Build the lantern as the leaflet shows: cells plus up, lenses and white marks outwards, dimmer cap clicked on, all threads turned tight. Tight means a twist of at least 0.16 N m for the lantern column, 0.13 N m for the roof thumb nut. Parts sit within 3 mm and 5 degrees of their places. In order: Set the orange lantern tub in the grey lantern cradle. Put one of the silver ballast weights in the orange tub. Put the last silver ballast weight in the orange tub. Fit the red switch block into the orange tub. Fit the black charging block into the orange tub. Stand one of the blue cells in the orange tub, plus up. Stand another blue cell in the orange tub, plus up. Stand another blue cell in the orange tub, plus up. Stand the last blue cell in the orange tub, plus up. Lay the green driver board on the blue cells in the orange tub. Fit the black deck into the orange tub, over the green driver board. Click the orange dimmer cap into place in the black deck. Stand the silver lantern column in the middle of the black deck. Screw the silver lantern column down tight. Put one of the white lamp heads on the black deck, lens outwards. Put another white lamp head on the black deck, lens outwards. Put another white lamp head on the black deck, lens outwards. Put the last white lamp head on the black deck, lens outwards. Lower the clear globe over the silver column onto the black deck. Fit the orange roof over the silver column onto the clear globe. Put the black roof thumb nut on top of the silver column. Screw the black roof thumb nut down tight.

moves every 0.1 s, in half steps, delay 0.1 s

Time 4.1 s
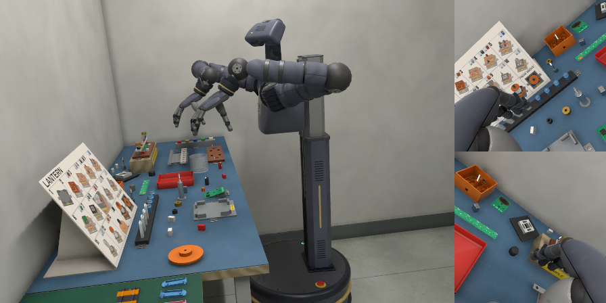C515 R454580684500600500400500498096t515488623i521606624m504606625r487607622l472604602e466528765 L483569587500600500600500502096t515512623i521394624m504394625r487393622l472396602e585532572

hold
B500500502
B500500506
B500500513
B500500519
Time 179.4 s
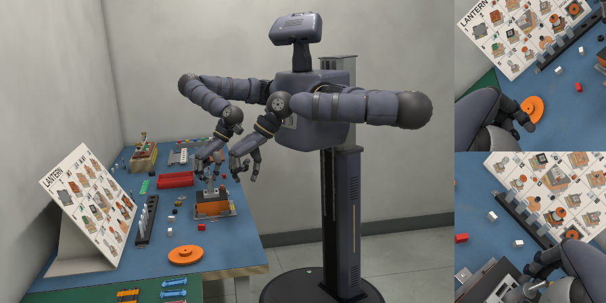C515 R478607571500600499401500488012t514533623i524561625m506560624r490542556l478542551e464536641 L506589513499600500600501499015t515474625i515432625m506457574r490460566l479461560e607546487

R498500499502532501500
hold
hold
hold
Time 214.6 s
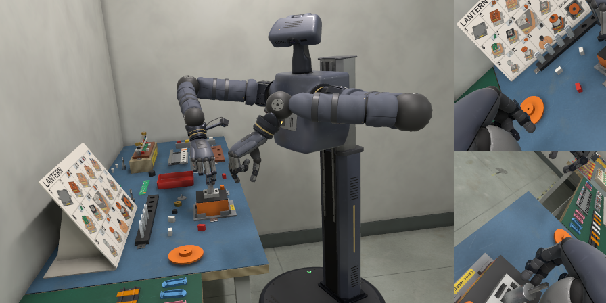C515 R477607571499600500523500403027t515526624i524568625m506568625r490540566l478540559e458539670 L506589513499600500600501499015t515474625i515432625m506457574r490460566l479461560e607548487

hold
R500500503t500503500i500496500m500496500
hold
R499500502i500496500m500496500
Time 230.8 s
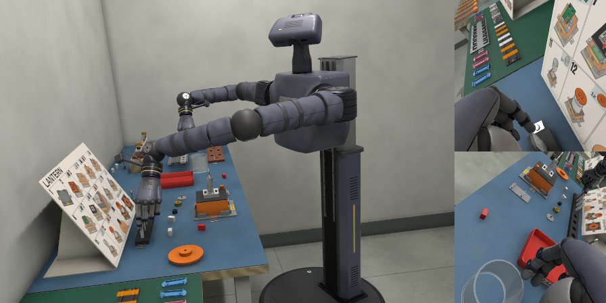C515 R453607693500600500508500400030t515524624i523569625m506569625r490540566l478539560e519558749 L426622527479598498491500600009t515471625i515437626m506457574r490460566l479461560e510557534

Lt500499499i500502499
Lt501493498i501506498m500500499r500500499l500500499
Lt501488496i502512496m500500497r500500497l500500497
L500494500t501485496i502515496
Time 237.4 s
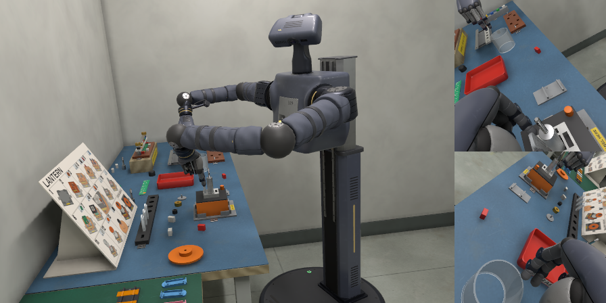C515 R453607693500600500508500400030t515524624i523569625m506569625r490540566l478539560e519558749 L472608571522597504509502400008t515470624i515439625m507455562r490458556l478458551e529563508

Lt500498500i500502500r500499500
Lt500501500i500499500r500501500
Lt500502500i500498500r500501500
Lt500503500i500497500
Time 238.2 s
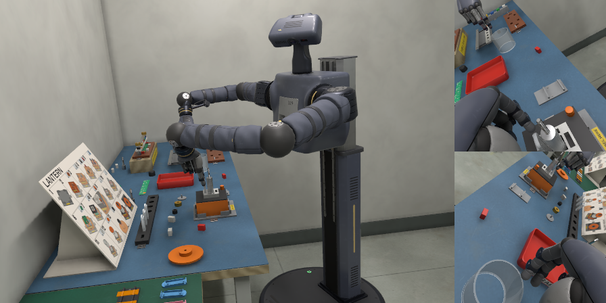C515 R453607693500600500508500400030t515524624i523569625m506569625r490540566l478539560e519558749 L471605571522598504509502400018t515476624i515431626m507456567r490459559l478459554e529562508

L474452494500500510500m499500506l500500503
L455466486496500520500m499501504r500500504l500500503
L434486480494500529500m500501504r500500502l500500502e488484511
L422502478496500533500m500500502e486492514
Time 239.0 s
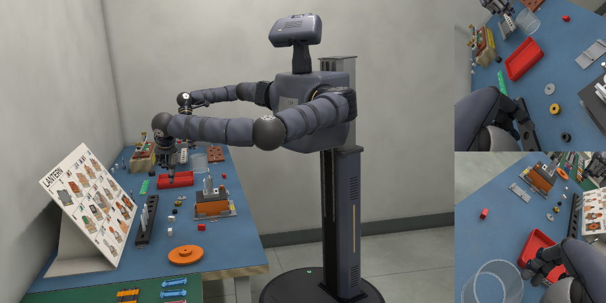C515 R453607693500600500508500400030t515524624i523569625m506569625r490540566l478539560e519558749 L443602563483599499508501400018t515476624i515430626m506456574r490460566l479460559e523560514

L427532479495500535500e490518515
L436532481496500530500
L449532484497500526500
L472520490497500516500
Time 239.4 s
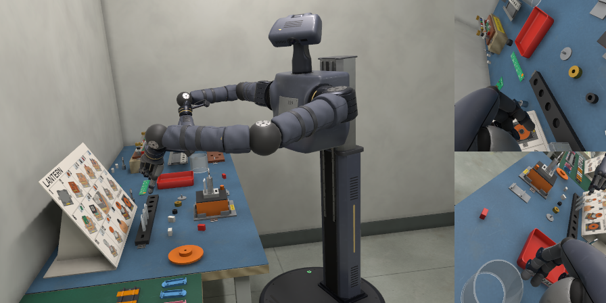C515 R453607693500600500508500400030t515524624i523569625m506569625r490540566l478539560e519558749 L428608559462592497508500400018t515476624i515430626m506456574r490460566l479461560e521564517

L491506498
L500500500
hold
L499504502t501498500i500502500
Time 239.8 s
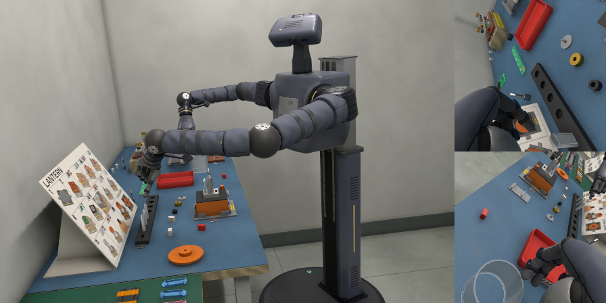C515 R453607693500600500508500400030t515524624i523569625m506569625r490540566l478539560e519558749 L427609559460591496508500400018t515476624i515430626m506456574r490460566l479461560e521565517

L489524507t500499500
L481544510
L484548507
L491544505
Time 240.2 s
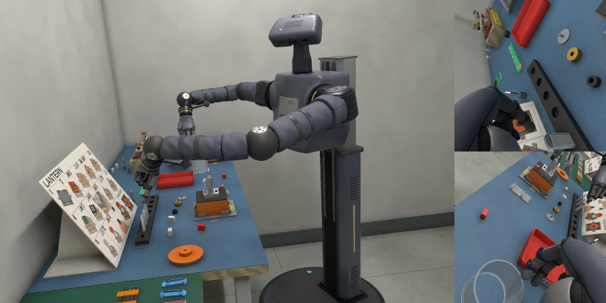C515 R453607693500600500508500400030t515524624i523569625m506569625r490540566l478539560e519558749 L424617561460592497508500400016t515475624i516431626m506456574r490460566l479461560e518569522

L497534503
L500526500
L500512497
L500504500
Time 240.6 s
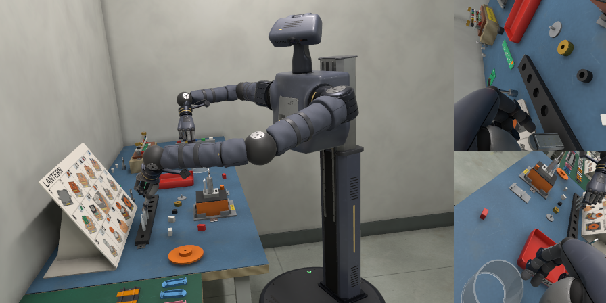C515 R453607693500600500508500400030t515524624i523569625m506569625r490540566l478539560e519558749 L423622561460591497508500400016t515475624i516431626m506456574r490460566l479461560e518572524

hold
hold
L501502498t500496500i500505500
L501504498t500490500i500506500
Lt500495500i500506500
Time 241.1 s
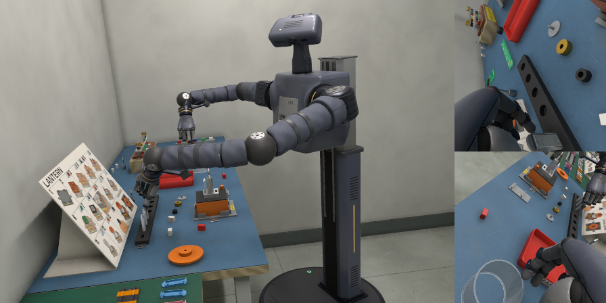C515 R453607693500600500508500400030t515524624i523569625m506569625r490540566l478539560e519558749 L423623561460591497508500400010t515471625i516435626m506456574r490460566l479461560e518572524

Lt500495500i500507500
Lt500497499i500506498
L503498500t501491497i501510496m500500498r500500498l500499498
L503492500t502485495i503514495m500500497r500500497l500500497
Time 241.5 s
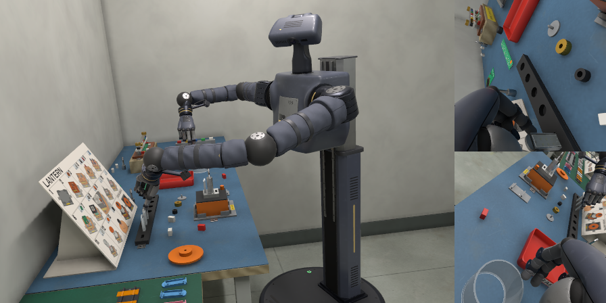C515 R453607693500600500508500400030t515524624i523569625m506569625r490540566l478539560e519558749 L423623561460591497508500400008t515470625i515438625m506456574r490460566l479461559e518572523

L500486500t502484495i502513496m500500497r500500497l501500497
L500476500m500500497r500500497l501500497
L500466500m500500497r500500497e501478493
L501448498502500501500t501486496i502514495m500500497r500500497l500500498e503470487
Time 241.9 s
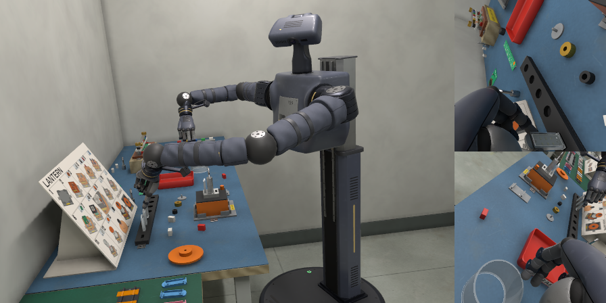C515 R453607693500600500508500400030t515524624i523569625m506569625r490540566l478539560e519558749 L424618561460591496508500400007t515469624i515438625m506456570r490460562l479461555e518570522

L506432499502498504500m500500497r500500497l500500498e505464478
L525420505502498507500
L549416506504500511500m500500497r500499497l500499498
L569420507505500512500
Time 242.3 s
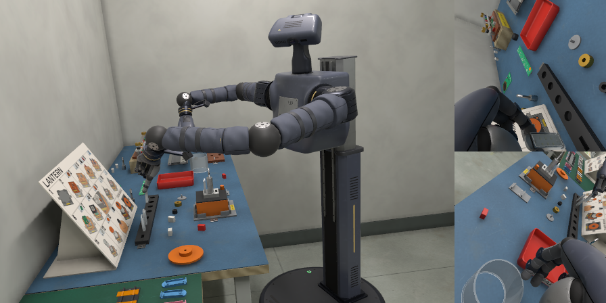C515 R453607693500600500508500400030t515524624i523569625m506569625r490540566l478539560e519558749 L429601562455589498509502400007t515469624i515438625m506456566r490460558l479460553e524563513

L580430509505500512500m500500497
L588442512505500512500r500499499l500499499
L591450515507498514500e578484440
L595456513507498514500e581482445
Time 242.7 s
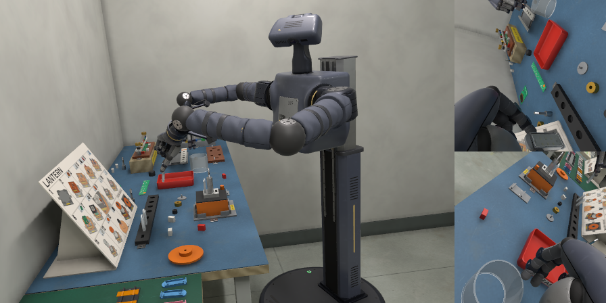C515 R453607693500600500508500400030t515524624i523569625m506569625r490540566l478539560e519558749 L447588564446584501510507401007t515469624i515438625m506456564r490459557l478459551e539559499

L600462514505500512500m500499499r499499499l500499499
L602472514505500512500
L604482515507500511500
L604492515507500511500
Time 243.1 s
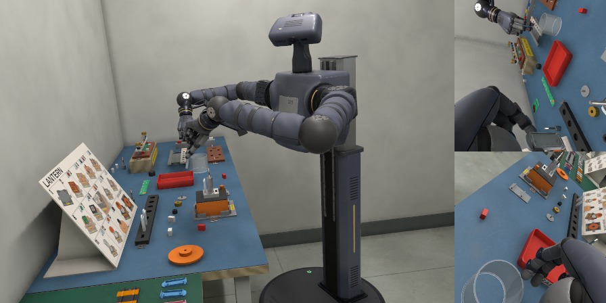C515 R453607693500600500508500400030t515524624i523569625m506569625r490540566l478539560e519557749 L469581567438578504509512401008t515469624i515438625m507455563r490458556l478458551e557558490

L604508515505500512500e590502475
L595532513505500512500
L582554513505500512500
L555576509504500511500
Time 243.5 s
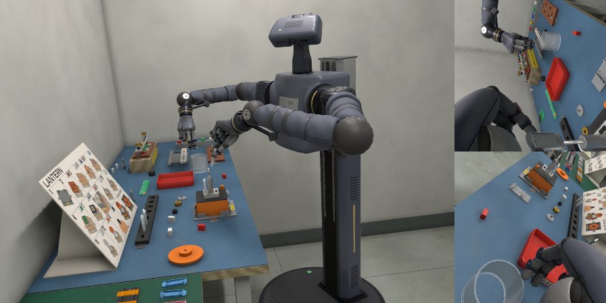C515 R453607693500600500508500400030t515524624i523569625m506569625r490540566l478539560e519558749 L489587570430572506509517402008t515469624i515438625m507455563r490458556l478458551e577561485

L525586505505500509500
L494574501503500505500
L476554498
L473536498
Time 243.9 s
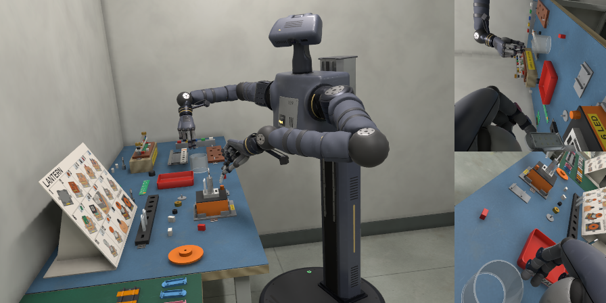C515 R453607693500600500508500400030t515524624i523569625m506569625r490540566l478539560e519558749 L490601570427568508508519402008t515469624i515438625m507455563r490458556l478458551e581567486

L483524499
L493512499
L498504499
hold
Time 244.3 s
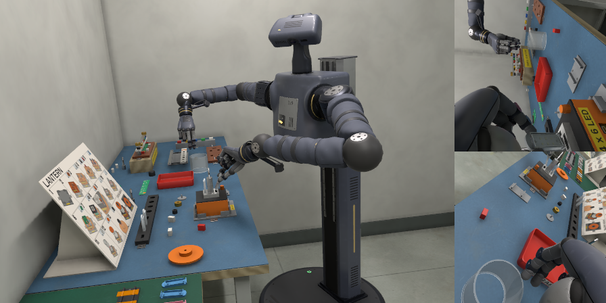C515 R453607693500600500508500400030t515524624i523569625m506569625r490540566l478539560e519558749 L487605570427568508508519402008t515469624i515438625m507455563r490458556l478458551e578570486

hold
L499502502
L497504503
L497508503
L497506500498502499500
